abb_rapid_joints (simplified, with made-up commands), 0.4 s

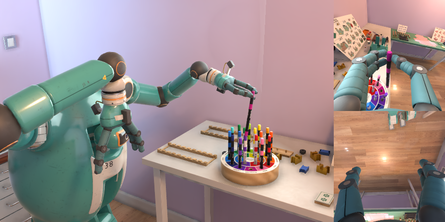R joints 107 77 -60 128 122 -99 0, 303 -189 334, 0 -1 -100, 18 98 -1, 126, tips 0 -75 146, 12 74 147, -12 74 147. L joints 6 66 29 127 62 -52 118, 489 393 347, 94 -21 -28, -17 -97 16, 8, tips 0 12 145, 12 -12 147, -12 -12 147. Torso joints 477. Base. Camera 829 -924 764, -44 84 -33, 89 45 -5
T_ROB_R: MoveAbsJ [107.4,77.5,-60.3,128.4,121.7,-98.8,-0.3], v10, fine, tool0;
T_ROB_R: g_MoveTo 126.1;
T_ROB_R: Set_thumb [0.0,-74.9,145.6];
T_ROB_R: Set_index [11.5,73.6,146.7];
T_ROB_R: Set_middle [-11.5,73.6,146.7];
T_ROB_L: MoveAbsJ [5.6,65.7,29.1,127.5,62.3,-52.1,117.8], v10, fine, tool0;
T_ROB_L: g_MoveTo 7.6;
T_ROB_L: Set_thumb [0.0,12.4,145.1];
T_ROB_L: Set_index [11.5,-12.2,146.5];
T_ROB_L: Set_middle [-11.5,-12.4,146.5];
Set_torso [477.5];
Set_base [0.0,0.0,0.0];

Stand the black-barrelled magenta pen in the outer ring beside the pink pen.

T_ROB_L: MoveAbsJ [0.8,55.9,20.4,128.7,48.4,-39.7,108.5], v200, fine, tool0;
T_ROB_L: g_MoveTo 0.0;
T_ROB_L: Set_thumb [0.0,6.9,143.0];
T_ROB_L: Set_index [11.5,-7.7,145.1];
T_ROB_L: Set_middle [-11.5,-7.8,145.0];
Set_base [-0.1,0.0,0.0];
